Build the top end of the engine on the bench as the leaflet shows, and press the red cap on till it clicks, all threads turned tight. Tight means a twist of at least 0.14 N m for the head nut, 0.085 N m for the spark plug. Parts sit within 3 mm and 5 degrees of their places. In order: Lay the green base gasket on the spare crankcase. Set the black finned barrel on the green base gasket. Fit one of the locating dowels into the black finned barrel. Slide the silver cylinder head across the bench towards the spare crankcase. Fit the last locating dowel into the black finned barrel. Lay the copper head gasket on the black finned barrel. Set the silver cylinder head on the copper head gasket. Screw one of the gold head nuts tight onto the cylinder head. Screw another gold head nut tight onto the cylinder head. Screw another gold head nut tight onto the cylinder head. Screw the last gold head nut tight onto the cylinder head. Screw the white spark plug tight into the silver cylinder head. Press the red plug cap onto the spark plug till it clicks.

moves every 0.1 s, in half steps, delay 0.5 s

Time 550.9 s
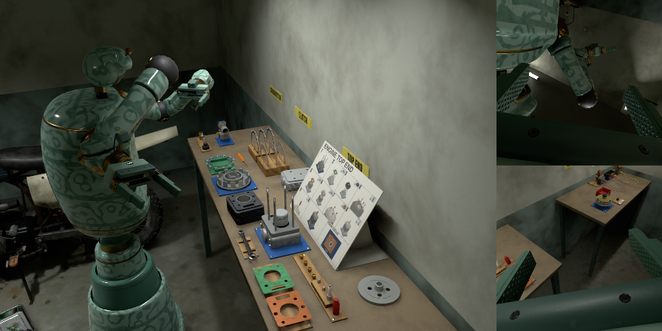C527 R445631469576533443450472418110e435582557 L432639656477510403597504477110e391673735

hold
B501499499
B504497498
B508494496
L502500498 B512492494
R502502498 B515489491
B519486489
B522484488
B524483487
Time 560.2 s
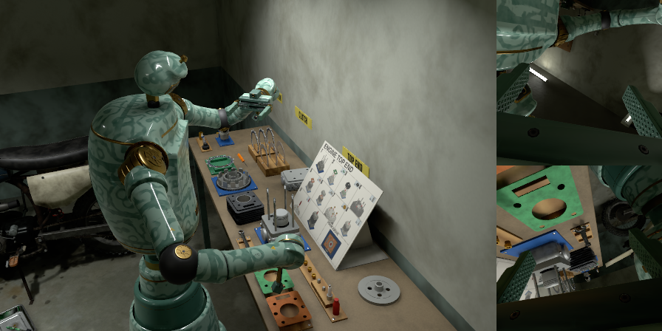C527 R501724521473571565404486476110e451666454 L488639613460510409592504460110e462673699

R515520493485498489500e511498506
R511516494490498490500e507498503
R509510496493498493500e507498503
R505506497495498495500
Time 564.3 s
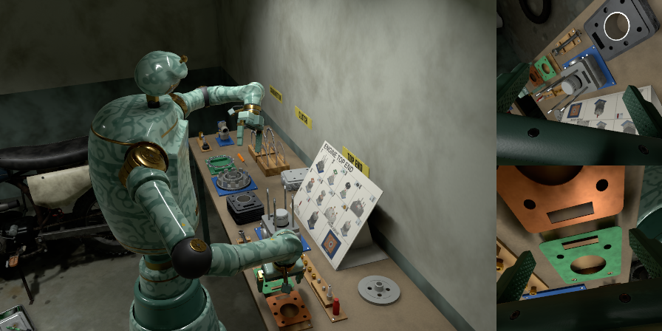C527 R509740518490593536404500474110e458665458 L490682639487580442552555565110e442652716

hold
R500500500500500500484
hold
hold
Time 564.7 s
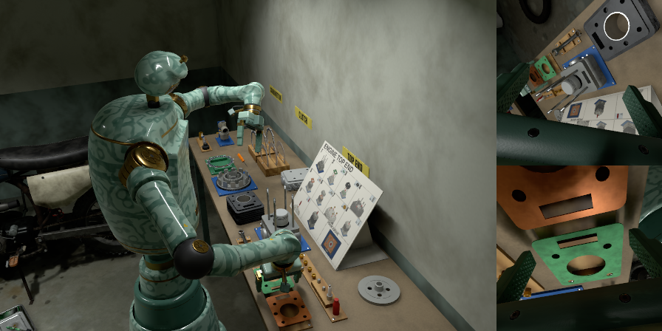C527 R508742520490593536404500472110e459667459 L490682639487580442552555565110e442652716

hold
hold
R498498500500500500493
R498498500500500500504
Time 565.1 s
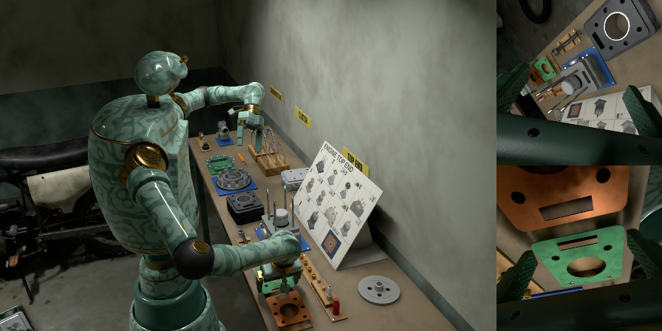C527 R508743521490593536404500472099e459667459 L490682639487580442552555565110e442652716

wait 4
R500472502500496500500 L499522516513484506500
R501444506500488500500 L497544535527466511500
R499428516500468500500 L494552544533460514500
R499424527500448500500 L495552546535456513500
R502422532500438502500 L497550547535454511500
R505422534500436502500 L498546549535454509500
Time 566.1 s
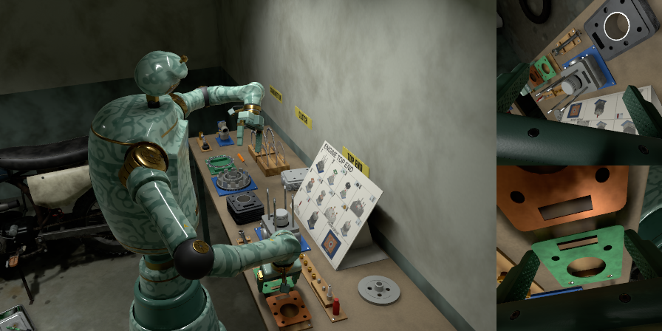C527 R508742521489593536404500472099e459667459 L490682640488581443550555567110e442652716

R502422532500436502500 L496540550534454507500
R502424532500436500500 L493538548534452506500
R504426532500436500500 L494550550533454502500
R505430534500436500500 L494564552529458500500
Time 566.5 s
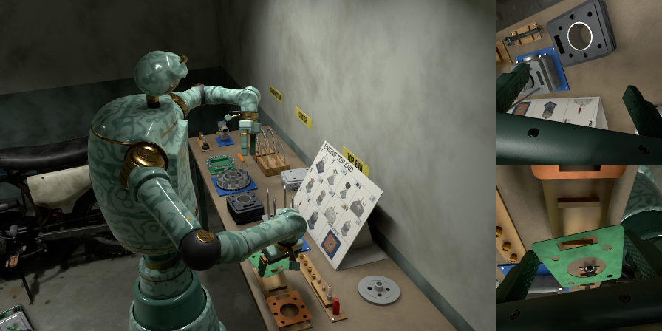C527 R508726525480593532416501446099e463661459 L489694649494592462520538590110e439650717

R503438538500436502500 L494566542520470500500
R502448542500436502500 L496558529512482500500
R503458548502436500500 L499534515506492499500
R502466551502436500500
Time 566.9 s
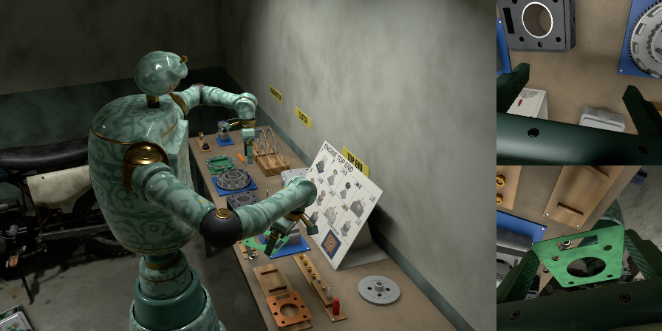C527 R509709532467593518452500412099e476652467 L488703660498599486484514598110e437650718

R501476555500436500500
R502484559500436500500
R502490563502436500500
R503496567502436498500
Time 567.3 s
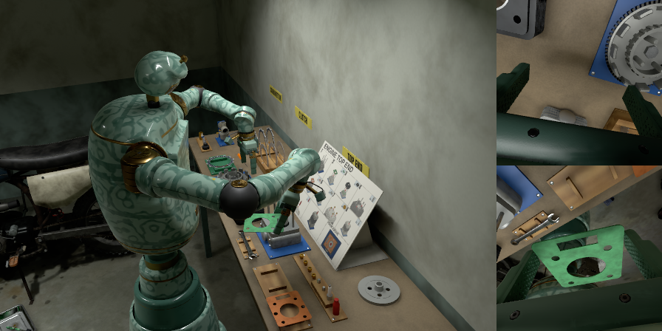C527 R510697540462593500499500400099e487641479 L487717668500600500465500594110e435652718

R502500569502436498500 L498498500
R502500571502436500500
R502500571500438500500
R502502571500438500500
